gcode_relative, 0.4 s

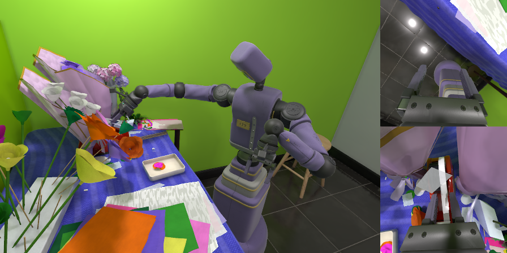R 441 -523 144, 63 -39 -67, -53 -85 -1, 23. L 354 151 120, 34 0 -94, 0 -100 0, 68. Camera 1033 314 649, -73 -50 -48, -59 80 6

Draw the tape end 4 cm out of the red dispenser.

T1 G91 G1 X-0.4 Y0.2 Z-0.4 A0.2 B0.1 C0.0 S13.4
T2 G91 G1 X0.2 Y-0.3 Z0.0
